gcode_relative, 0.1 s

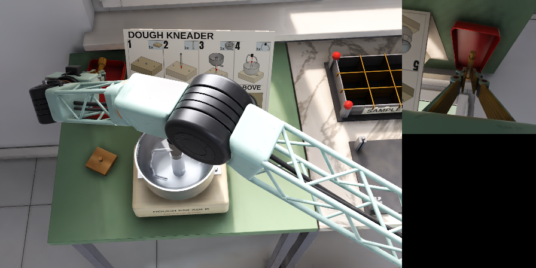R 883 -769 98, -12 -71 -69, 99 -15 -2, 14. Base. Camera 594 63 1206, -1 -48 -88, -100 7 -2

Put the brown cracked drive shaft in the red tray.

G91 G1 X0.0 Y-0.4 Z-4.3 A0.0 B0.0 C0.0 S0.2
